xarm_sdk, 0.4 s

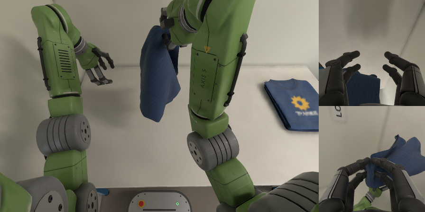R 529 -30 497, 75 22 -62, -60 -18 -78, 0, tips 19 -10 145, 18 6 143, -18 8 143, -18 -12 146. L 576 220 287, 19 -28 -94, 98 0 19, 57, tips 18 36 146, 18 -36 147, -18 -36 147, -18 36 147. Base. Head 0 56. Camera 105 1 740, 56 0 -83, 0 -100 0
right.set_servo_cartesian([529.2, -29.6, 497.1, -128.6, -0.1, -73.6])
right.set_gripper_position(0)
right.move_thumb(18.9, -9.8, 144.7)
right.move_index(18.4, 6.1, 142.9)
right.move_middle(-18.4, 8.3, 143.3)
right.move_ring(-18.4, -12.2, 145.9)
left.set_servo_cartesian([575.9, 219.5, 286.6, 168.4, 16.2, 87.0])
left.set_gripper_position(382)
left.move_thumb(18.4, 36.4, 146.5)
left.move_index(18.4, -36.3, 146.8)
left.move_middle(-18.4, -36.3, 146.7)
left.move_ring(-18.4, 36.4, 146.9)
base.move(0.0, 0.0, 0.0)
head.move(0.1, 55.6)

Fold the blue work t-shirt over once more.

right.set_servo_cartesian([525.5, -55.9, 482.3, -129.2, 0.1, -64.2])
right.move_thumb(17.9, 11.2, 133.3)
right.move_index(18.4, -20.7, 126.8)
right.move_middle(-18.4, -20.2, 126.1)
right.move_ring(-18.4, 21.4, 125.4)
left.set_servo_cartesian([569.5, 176.1, 324.7, 167.5, 27.6, 86.0])
left.set_gripper_position(383)
left.move_thumb(18.4, 36.0, 146.5)
left.move_index(18.4, -36.6, 146.9)
left.move_middle(-18.4, -36.6, 146.7)
left.move_ring(-18.4, 36.7, 146.9)
base.move(-0.1, -0.2, 0.0)
head.move(-0.1, 55.6)
